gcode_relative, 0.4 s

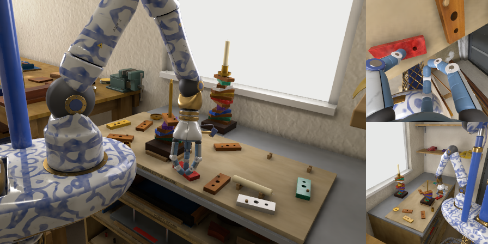R 354 -72 56, -17 -25 -95, -54 -79 30, 34, tips 0 -56 147, 9 5 147, -8 5 146. Base. Camera -49 -721 499, 48 80 -36, 87 -49 5

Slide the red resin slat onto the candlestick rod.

G91 G1 X1.1 Y-0.3 Z-0.1 A0.0 B0.0 C0.0 S35.5
M100 (thumb) 0.0 -1.2 0.0
